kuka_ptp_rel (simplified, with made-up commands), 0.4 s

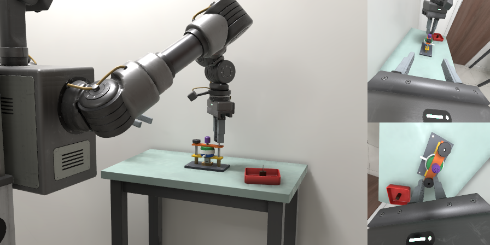R joints 128 27 -135 92 -63 32 -164, 569 -301 99, 0 0 -100, 73 68 0, 24. L joints 105 29 -124 107 15 9 -88, 541 -37 132, 11 -96 -26, -99 -11 0, 70. Torso joints 562. Base. Camera -719 -887 379, 86 48 -16, 48 -87 1

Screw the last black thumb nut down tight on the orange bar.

R: PTP_REL {A1 -0.59, A2 0.21, A3 -0.02, A4 0.23, A5 0.39, A6 -0.66, A7 0.20}
R: GRIP(0.0)
L: PTP_REL {A1 -0.01, A2 -0.04, A3 0.01, A4 -0.05, A5 -0.01, A6 0.02, A7 0.03}
